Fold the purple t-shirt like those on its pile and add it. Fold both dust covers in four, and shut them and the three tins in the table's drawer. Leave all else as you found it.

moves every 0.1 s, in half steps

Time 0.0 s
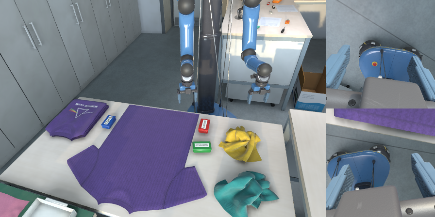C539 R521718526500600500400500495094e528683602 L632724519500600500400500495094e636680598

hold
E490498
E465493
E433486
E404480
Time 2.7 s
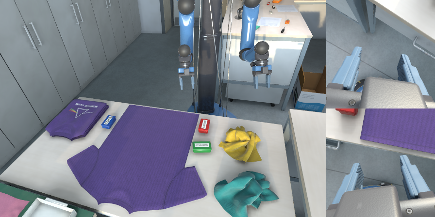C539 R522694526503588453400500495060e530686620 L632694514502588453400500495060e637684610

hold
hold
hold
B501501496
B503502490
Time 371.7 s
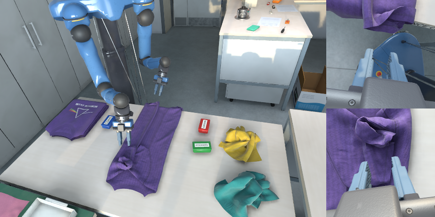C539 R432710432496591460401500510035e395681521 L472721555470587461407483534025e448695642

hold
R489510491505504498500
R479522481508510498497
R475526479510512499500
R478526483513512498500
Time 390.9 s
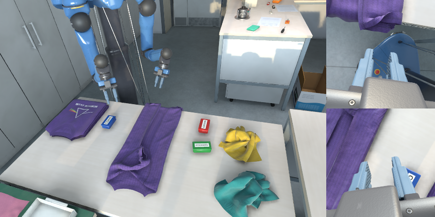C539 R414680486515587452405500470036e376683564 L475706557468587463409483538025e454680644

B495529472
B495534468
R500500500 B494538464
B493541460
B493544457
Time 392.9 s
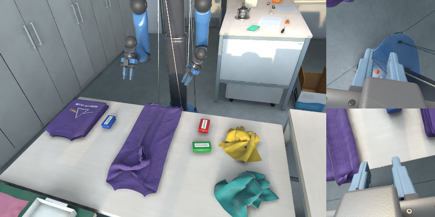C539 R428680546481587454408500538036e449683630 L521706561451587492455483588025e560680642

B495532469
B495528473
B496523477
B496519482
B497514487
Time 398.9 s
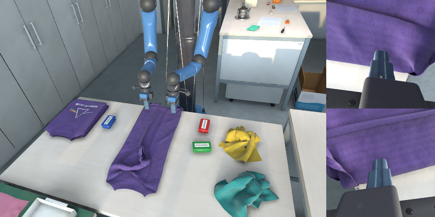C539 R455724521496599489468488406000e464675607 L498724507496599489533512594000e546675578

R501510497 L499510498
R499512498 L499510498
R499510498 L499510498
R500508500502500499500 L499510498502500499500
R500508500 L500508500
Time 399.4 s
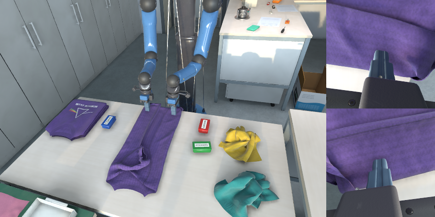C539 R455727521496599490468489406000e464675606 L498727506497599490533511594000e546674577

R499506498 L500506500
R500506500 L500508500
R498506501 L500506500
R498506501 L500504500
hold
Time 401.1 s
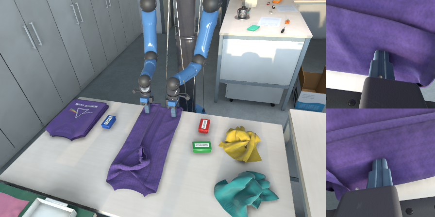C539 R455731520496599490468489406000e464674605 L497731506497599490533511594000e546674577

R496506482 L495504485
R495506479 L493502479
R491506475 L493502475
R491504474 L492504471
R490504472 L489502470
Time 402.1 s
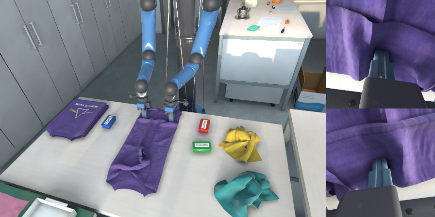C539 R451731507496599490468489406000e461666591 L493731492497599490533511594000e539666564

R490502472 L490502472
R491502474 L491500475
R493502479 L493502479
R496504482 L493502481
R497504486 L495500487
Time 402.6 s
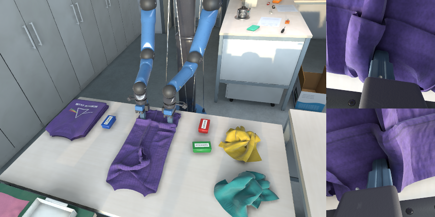C539 R449731500496599490468489406000e460660584 L491731486497599490533511594000e536660558

hold
hold
hold
R498492501502500499500 L500492500502500499500
R501480502502500499510 L501480502502500499510
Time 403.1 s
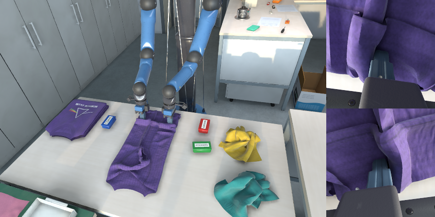C539 R448730500497600491468490406000e460659583 L491730485497599490533510594000e536659557

R502472506502502499507 L502472506502500499507
R505466513502502499514 L504466511503500501514
R507456521504500499500 L505458521504500501500
R511454530504500499514 L509456531504500499520
R514460540504500499500 L510460541504500499500
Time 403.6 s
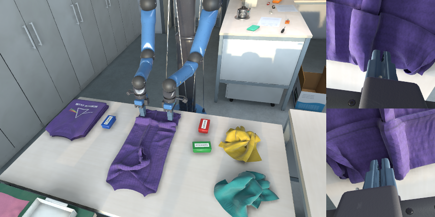C539 R450720504497600493467492406012e461663588 L492720490497600493533508594004e538663561

R517468549506500498518 L512468551506500498526
R520480550506500498500 L512480553506500498500
R518494547506500498505 L513494550505500496505
R519500542506500498500 L514500546506500498500
R518502540506500498503 L511500543506500498503
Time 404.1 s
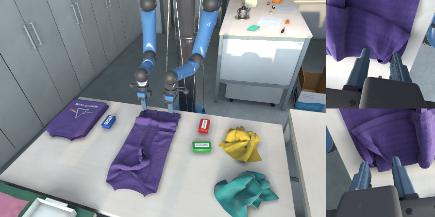C539 R455716517499600497467497406035e463669597 L496716503499600497533503594035e542670570

R517502536506500498500 L509502537
R514500529 L509502531504500499500
R508500516 L506500517
hold
hold
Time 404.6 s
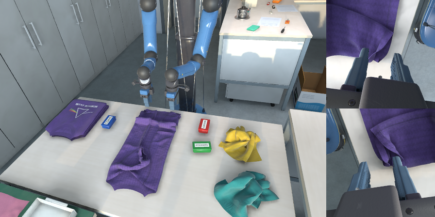C539 R458716523500600500467500406038e464672602 L498716510500600500533500595038e544672574

hold
hold
hold
L498498501
hold
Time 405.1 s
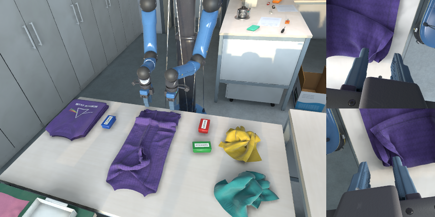C539 R458716523500600500467500406038e464672601 L497716510500600500533500595038e543672574

hold
hold
R505506496 L500508500
R508514493 L500516500
R509520490 L500522500
R509524490 L498524501
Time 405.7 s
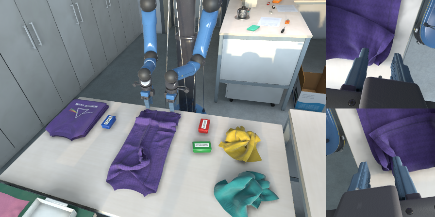C539 R459719522500600500467500406038e464672601 L497719510500600500533500595038e544672574

R508528493502498499500 L498528501
R505528496 L500528500
R504528499 L500528500
R503526501 L500526500
R501522502 L501522502
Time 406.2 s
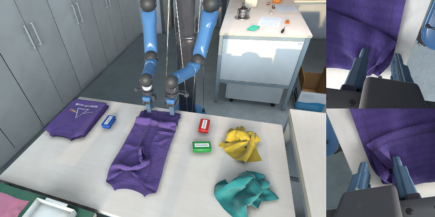C539 R460727521500600501468501405038e465671600 L497727510500600500533500595038e544673574

R500516500 L501516502
R500510500 L500510500
R500502500
hold
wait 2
R500500500
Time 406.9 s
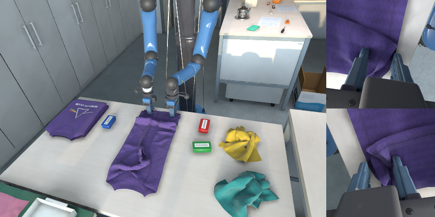C539 R460729521500600501468501405038e465671600 L497729510500600500533500595038e544673575

R500504500 L500502500
R500506500 L500506500
R500506500 L500506500
R500506500 L500506500
R500506500 L500506500
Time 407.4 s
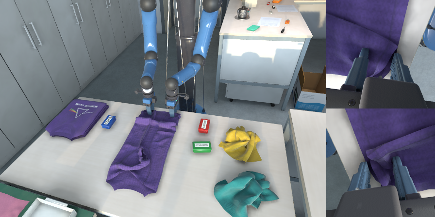C539 R460731521500600501468501405038e465671600 L497731510500600500533500595038e544673575

R501506502 L501506502
R501508502
R500508500500500500493 L500504500502500499490
L500506500502500499490
L500506500502500499490
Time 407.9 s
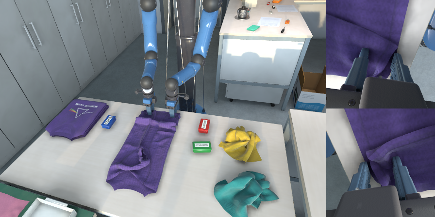C539 R460731520500600500468500405034e465671600 L497731510500600500533500595034e544672574

L501506502502500499497
hold
R501508504
R501508502502500499490 L501508502502500499496
R500508500502500499490 L499506498
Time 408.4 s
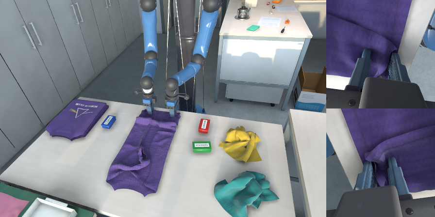C539 R460731520500600500468499405022e465671600 L497731510500600500533500595031e544673574

R499508498501500497496 L499506496502500499490
R499508496 L498506494502500499492
R498508494502500499490 L498506494502500499490
R498508494 L498508494
R498508494502500499490 L501508496502500499494
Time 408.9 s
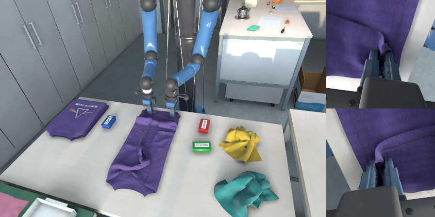C539 R460731519500600500468500405012e465671599 L496731508500600500533500595011e543672573

R496508495502500499494 L500506494500500500494
R496508495502500499494 L498508494
R498508494500500500494 L498508494
R497508492 L497506492
R498508494 L497508492
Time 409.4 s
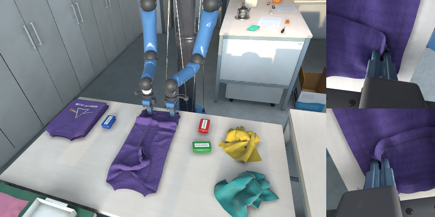C539 R460731518500600500468500405004e464670597 L496731507500600500533500595004e542671572

R498510494502500499500 L497508492
hold
R497508497
hold
hold
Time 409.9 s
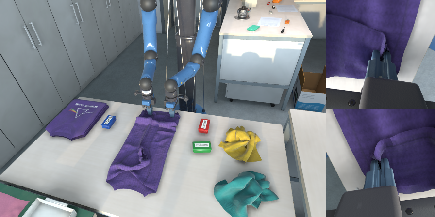C539 R459731517500600500468500405004e464669596 L496731506500600500533500595004e542670571

hold
hold
hold
R500510500
L501510497
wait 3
R498508501 L500508500
hold
R502508506 L502508506
R503508514 L504508511
R505508521 L507508519502500499490
R509506526 L509506525
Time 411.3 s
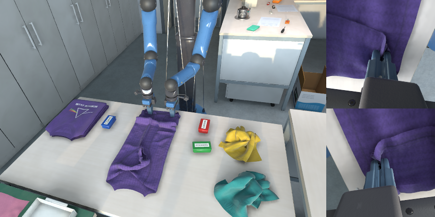C539 R460731518500600500468500405003e465671599 L496731507500600499533501595004e543672573

R510508528 L509506526
R509508531 L510506528
R509508533 L510506528
R509508533 L510506528
R509508531 L510506528
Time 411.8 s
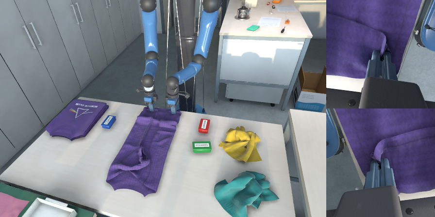C539 R462731526500600499468500405003e466675606 L498731515500600499533501595004e546675579

R509508531 L509506526
R511508530 L509506525
R509508526 L509506525
R506508523 L507506521
R505508520 L505506515
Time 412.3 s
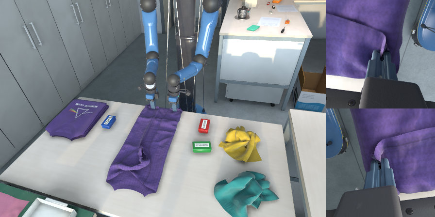C539 R465731533500600499468500405003e467677613 L500731521500600499533501595004e549677584

L503506509
hold
hold
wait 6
R502506506502500499521 L501506504502500499521
L501504504
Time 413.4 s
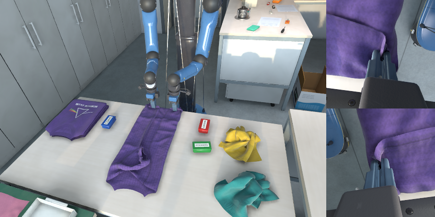C539 R465731534500600500468500405003e467678614 L501731521500600500533500595004e550678585

R503504508502502499540 L501504504501500497540
R503504516498502501540 L504504511497500499540
R505506521494500502540 L507504519494500502540
R508506523489500504540 L510506524489500504533
R509508525485500505533 L510508524485500505524
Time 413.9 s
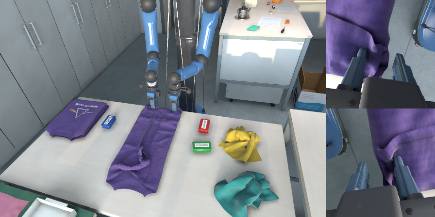C539 R466731537499600496467496406042e467680620 L502731524499600496533504594044e553680590

R508510523481500507500 L508510523481500507500
R507512519475500509500 L507512519475500509500
R502514512472500510500 L504514511470500511500
R500514506468500511500 L502512506468500511500
R499514503466500512500 L501512502468500511500
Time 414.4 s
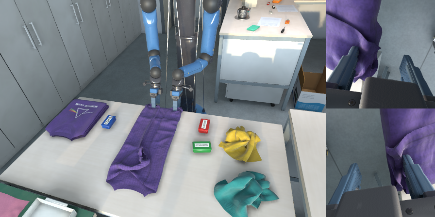C539 R467734541490595470468469410068e468683638 L503734529490595470531531590068e564683604

R500512500466500512500 L502512499466500512500
R499512498466500512500 L501512497466500512500
R499512498466500512500 L499512498466500512500
R497512499466500512500 L499512498466500512500
R497512499466500512500 L501510496466500512500
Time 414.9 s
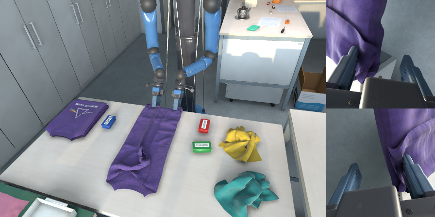C539 R467736540479578441474438426068e466683653 L503736528480579441526562574068e575683614

R497510499466500512500 L501510496466500512500
R497510497468500511500 L499510496466500512500
R499508496468500511500 L499510496468500511500
R499508496470500511500 L499508496470500511500
R499508498474500509500 L499506498474500509500
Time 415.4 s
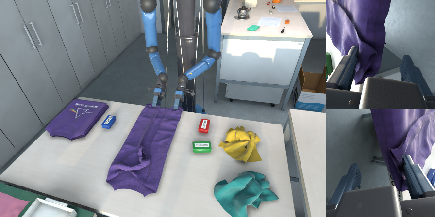C539 R467738539472556422481417447068e464682659 L503738527474557422518582553068e580682618

R501506497479498507500 L499506498477500508500
R499504498485498505500 L499504498483500506500
R500502500491500503500 L500502500491500503500
hold
R500502500498500501500 L500502500
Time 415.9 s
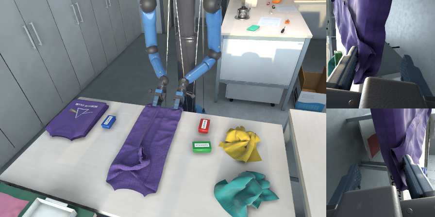C539 R467739539470542414486409461068e463682659 L502739526471542414513591539068e581682617

L500502500
hold
hold
R500500500502500499490 L500502500500500500490
hold
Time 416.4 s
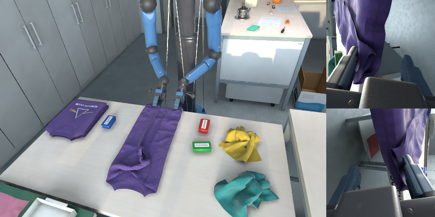C539 R467739539470541414486409461067e463682659 L502739526471541414513591539068e581682617

hold
hold
R499504498502500499490 L501508502502502499489
R499498496 L500504500
R498494494500500500490 L502506499504500499488
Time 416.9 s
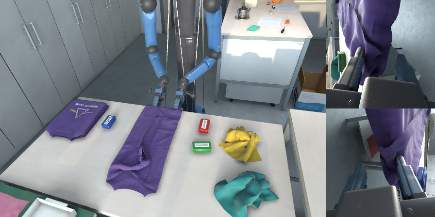C539 R467738539470541414486409461042e463682660 L502737526470539413513592537044e581682617

R497492492 L501504497
R497492492500500500490 L501506497506500498489
R499492492 L497498491
R498494494502500499490 L497496491504500499490
R497490492 L496492489
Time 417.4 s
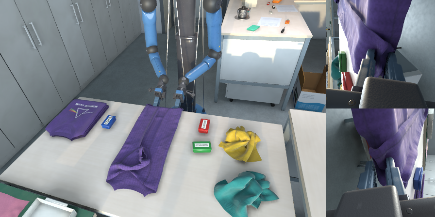C539 R466736538470542414486409461019e463682660 L502735526470541414514591538020e581682618

R497492492500500500490 L497496491502500499490
R497492492500500500491 L496494489502500499490
R498492494500500500495 L498496488502500499495
R497492492 L496492489500500500495
R497492492 L496492489
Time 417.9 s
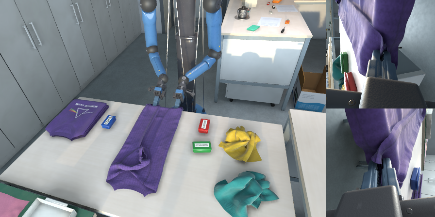C539 R466733537470541414486409461010e463682660 L502733525470541414514591539004e581682618

R499492492500500500495 L495492487
R498492494 L495490487
R498496494 L496492489501500502490
hold
hold
hold
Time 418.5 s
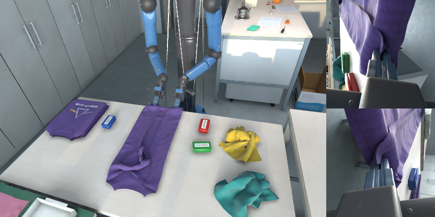C539 R466732536470541414486409461003e464682660 L502731524470541414514591539003e581682618

hold
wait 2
R500496500508500497500 L497496492508498497500
R501492502515500495500 L498492494515498495500
R501492502519500493500 L499492496519498493500
R501492502523500492500 L499492498521500493500
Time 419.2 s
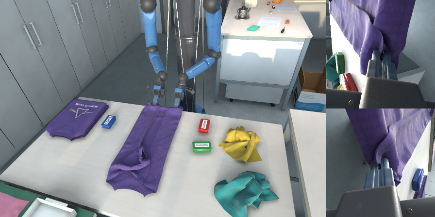C539 R466730536472552419483415451003e464682660 L502730523473552419517585549003e580682618

R500494500525500491500 L497494499525500491500
R499496496527500493500 L497496497528500490500
R498498494531500491500 L498498494530500489500
R500498494532500489500 L498498494530500489500
R500500494532500489500 L498498494532500489500
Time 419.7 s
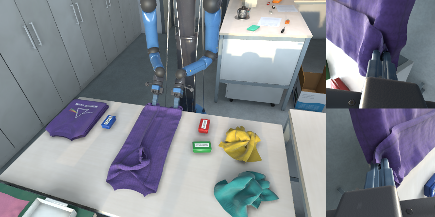C539 R466729535478575437476433429003e466683653 L501729522479574436524567570003e574683614

R498500494532500489500 L499500496534500488500
R497500497532500489500 L499500496534500488500
R499500496532500489500 L499500496532500489500
R498500494534500488500 L499502496532500489500
R498502494532500489500 L498502494532500489500
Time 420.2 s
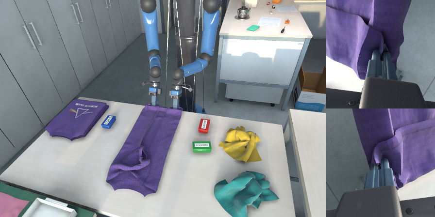C539 R465729534488592463470461413003e468683637 L501730521488592463530539587003e563683603

R499502496530502489500 L498500494530500489500
R499502498528502490500 L499500498528500490500
R499500498526500491500 L500502500526500491500
R499500498523500492500 L499502498523500492500
R499502498519500493500 L499502498521500493500
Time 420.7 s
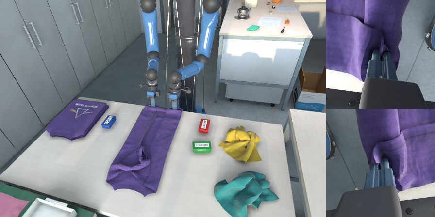C539 R465730533496599487467486406003e467680621 L500730520496599487533514593003e554680591

R500504500515500495500 L500502500517500494500
R500502500509500497500 L500502500
L500500500502500499500
hold
L500500500
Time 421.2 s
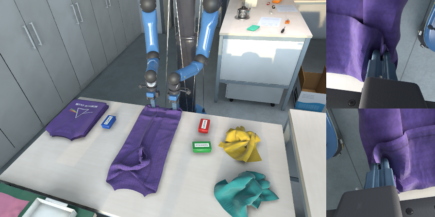C539 R465730533498600493467493406003e467679617 L500730520498600492533508594003e551679587

hold
hold
R499502498
hold
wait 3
R500502500 L500502500
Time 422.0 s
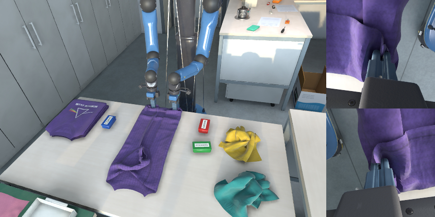C539 R465730533498600493467493406003e467679617 L500730520498600492533508594003e551679587

R500504500 L500504500
R500506500 L500504500
R500506500 L500504500
R499506498 L500506500
R499508498
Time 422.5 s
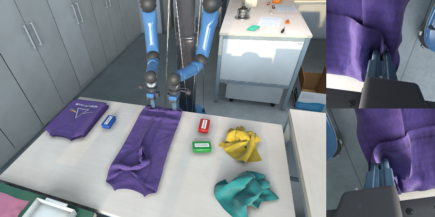C539 R465731533498600493467492406003e467679617 L500731520498600492533508594003e551679587

R499506496 L499504496
R497506492 L497504491
R493506486 L495506485
R492506482 L493506481
R492504477 L492504477
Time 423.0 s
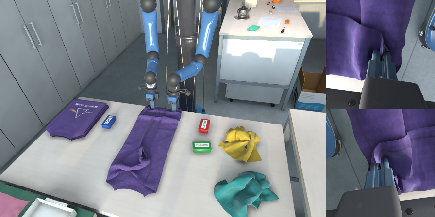C539 R464731531498600493467492406003e467678614 L499731518498600492533508594003e550678585

R491504475 L491504475
R491504475 L493504475
R491504475 L493504475
R491504475 L491502475
R492504477 L492502477
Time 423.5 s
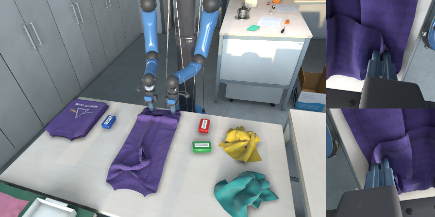C539 R462731524498600493467492406003e466675608 L497731511498600492533508594003e546675579

R493504481 L493504479
R494504483 L494502483
R493504487 L496502489
hold
R499504498
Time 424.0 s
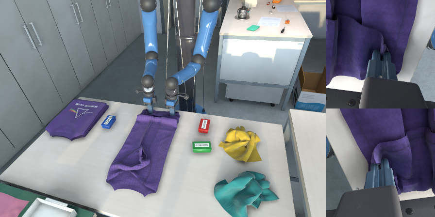C539 R460731521498600493467492406003e465674605 L496731508498600492533508594003e545674577

hold
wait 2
R499498498501500502504 L501498497502500499510
R497492499501500502513 L502492499502500499512
R499488498 L501490502
R499484498500500500523 L501490504500500500523
